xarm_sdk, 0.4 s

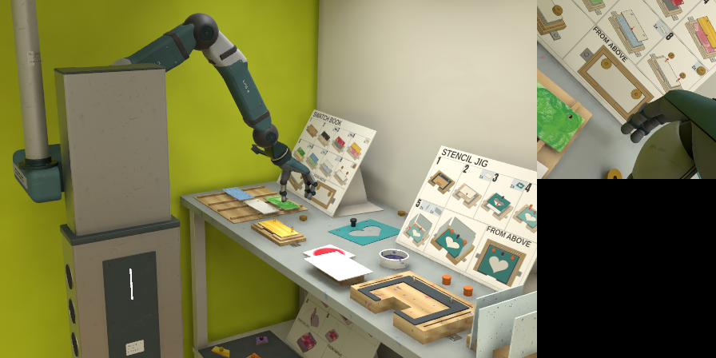R 46 -601 67, 0 0 -100, -5 -100 0, 68, tips 15 5 125, 22 88 126, 4 88 126. Base. Camera -1630 456 683, 84 -48 -27, -50 -87 0
arm.set_servo_cartesian([46.2, -600.6, 67.4, 179.9, 0.0, -2.8])
arm.set_gripper_position(598)
arm.move_thumb(14.8, 5.3, 124.7)
arm.move_index(21.6, 87.8, 125.7)
arm.move_middle(3.9, 88.0, 125.6)
base.move(0.0, 0.0, 0.0)

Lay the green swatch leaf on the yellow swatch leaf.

arm.set_servo_cartesian([46.4, -600.6, 68.2, 179.9, -0.1, -2.8])
arm.set_gripper_position(599)
arm.move_thumb(15.0, 5.8, 124.6)
arm.move_index(21.5, 88.2, 125.6)
arm.move_middle(3.9, 88.2, 125.6)
base.move(77.2, 0.0, -0.1)
